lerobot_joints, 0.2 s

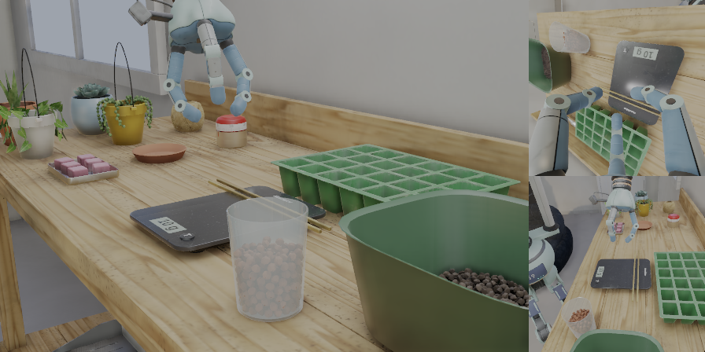R joints -47 27 84 -38 75 -52, 436 288 162, 27 -42 -87, -33 81 -49, 47, tips 0 -32 146, 27 16 147, -27 16 147. Torso joints 231. Camera 673 -503 289, -21 94 -26, 98 21 -3
{"j1.pos": -46.9, "j2.pos": 26.8, "j3.pos": 83.9, "j4.pos": -37.7, "j5.pos": 74.7, "j6.pos": -52.4, "grip.pos": 33, "thumb_x.pos": 0.0, "thumb_y.pos": -31.8, "thumb_z.pos": 146.4, "index_x.pos": 26.9, "index_y.pos": 15.7, "index_z.pos": 146.9, "middle_x.pos": -27.0, "middle_y.pos": 15.7, "middle_z.pos": 146.9, "t1.pos": 231.3}

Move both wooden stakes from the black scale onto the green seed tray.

{"j1.pos": -44.9, "j2.pos": 27.9, "j3.pos": 81.7, "j4.pos": -33.8, "j5.pos": 72.8, "j6.pos": -46.7, "grip.pos": 33, "thumb_x.pos": 0.0, "thumb_y.pos": -31.3, "thumb_z.pos": 146.7, "index_x.pos": 27.2, "index_y.pos": 15.9, "index_z.pos": 147.0, "middle_x.pos": -27.2, "middle_y.pos": 15.9, "middle_z.pos": 147.0, "t1.pos": 231.3}
